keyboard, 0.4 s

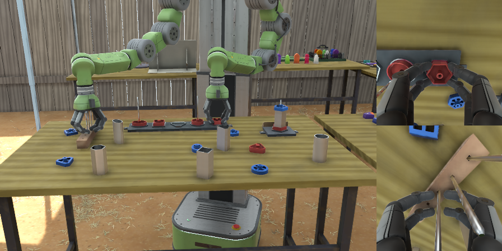R -382 445 1302, 2 100 -7, 75 3 66, 16, tips 18 -16 131, 18 16 131, -18 16 131, -18 -16 131. L 113 446 1454, 0 100 0, 100 0 1, 29, tips 19 23 146, 18 -22 146, -18 -21 146, -18 23 146. Base. Camera 478, 0 31 95, 100 2 0

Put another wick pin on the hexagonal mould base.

R> f1 x15 thumb 0 4 0 index 0 -6 0 middle 0 -5 0 ring 0 6 0 L> z5 thumb 1 15 4 index -2 -20 6 middle -1 -19 6 ring -1 20 6
